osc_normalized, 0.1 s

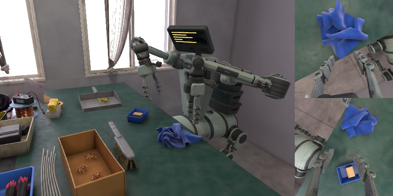R 469 186 908, -17 31 -93, 95 29 -8, 64. L 388 409 862, 0 0 -100, -29 -96 0, 60. Camera 928 1109 1244, -39 -86 -32, -91 41 0

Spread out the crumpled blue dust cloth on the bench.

[0.011, 0.109, -0.034, 0.033, -0.011, 0.101, -0.05, -0.016, 0.024, -0.010, -0.001, -0.002, -0.010, 0.04]
